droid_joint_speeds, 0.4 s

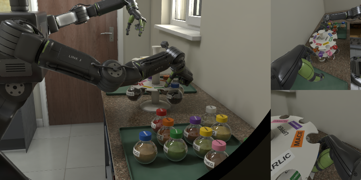R joints 64 3 -44 48 64 -57 17, 655 59 141, -18 53 -83, 95 32 0, 59, tips 15 -4 124, 14 97 126, 6 43 73, -10 41 61, -21 39 57. L joints 104 56 -85 53 127 -95 -39, 513 379 340, -26 -22 -94, -64 77 0, 48, tips 15 -4 124, 15 -89 126, 7 -43 74, -10 -40 66, -22 -39 59. Torso joints 448. Base. Camera 264 -1141 489, 16 94 -29, 99 -17 0

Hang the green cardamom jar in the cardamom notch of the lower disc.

[0.03, 0.16, 0.09, 0.07, 0.10, -0.13, -0.10, 0.39, 0.000, 0.000, 0.000, 0.002, 0.000, 0.000, 0.000, 0.000, 0.000, 0.000, 0.000, 0.007, -0.001, 0.001, 0.003, 0.00, 0.00, 0.00, 0.01, 0.00, 0.00, 0.01, 0.51, 0.000, 0.000, 0.000, 0.000, 0.000, 0.000, 0.000, 0.000, 0.000, 0.000, 0.000, 0.000, 0.000, 0.000, 0.000, 0.000, 0.000, 0.000, 0.000]
